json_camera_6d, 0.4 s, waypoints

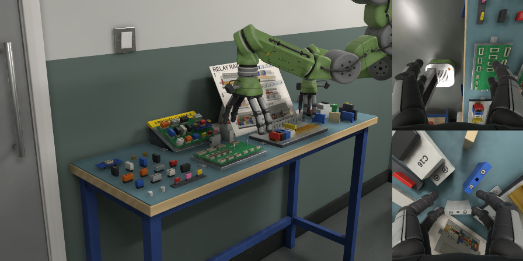R 488 -80 1982, 0 96 30, -3 30 -95, 71, tips 18 -44 147, 18 43 147, -18 35 147, -18 -35 147. L 153 -19 1365, 1 96 29, -65 -22 72, 126, tips 18 74 147, 18 -74 147, -18 -74 147, -18 74 147. Base. Camera 545, -1 -96 -29
{"right": {"position": [0.488, -0.080, 1.982], "rotation": [0.999, 0.010, -0.033, -0.035, 0.296, -0.955], "gripper": 0.071, "thumb": [0.018, -0.044, 0.147], "index": [0.018, 0.043, 0.147], "middle": [-0.018, 0.035, 0.147], "ring": [-0.018, -0.035, 0.147]}, "left": {"position": [0.153, -0.019, 1.365], "rotation": [-0.756, 0.196, -0.625, -0.655, -0.218, 0.724], "gripper": 0.126, "thumb": [0.018, 0.074, 0.147], "index": [0.018, -0.074, 0.147], "middle": [-0.018, -0.074, 0.147], "ring": [-0.018, 0.074, 0.147]}, "base": [0.000, 0.000, 0.000]}

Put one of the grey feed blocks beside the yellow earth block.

{"right": {"position": [0.488, -0.082, 1.981], "rotation": [0.999, 0.000, -0.035, -0.034, 0.297, -0.954], "gripper": 0.071, "thumb": [0.018, -0.044, 0.147], "index": [0.018, 0.043, 0.147], "middle": [-0.018, 0.020, 0.144], "ring": [-0.018, -0.019, 0.144]}, "left": {"position": [0.153, -0.019, 1.365], "rotation": [-0.757, 0.198, -0.623, -0.653, -0.212, 0.727], "gripper": 0.126, "thumb": [0.018, 0.074, 0.147], "index": [0.018, -0.074, 0.147], "middle": [-0.018, -0.074, 0.147], "ring": [-0.018, 0.074, 0.147]}, "base": [0.000, 0.000, 0.001]}
